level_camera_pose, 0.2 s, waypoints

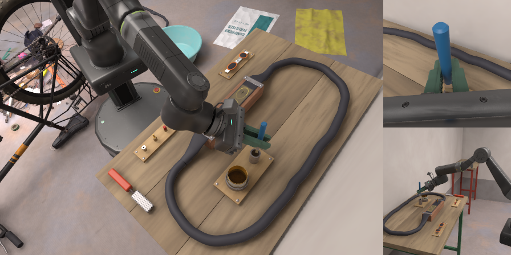R 122 540 285, 87 47 -16, -18 0 -98, 12. Camera 1462, -9 84 53, 99 11 0
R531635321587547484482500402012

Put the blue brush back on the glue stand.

R530637321587547484483500402000
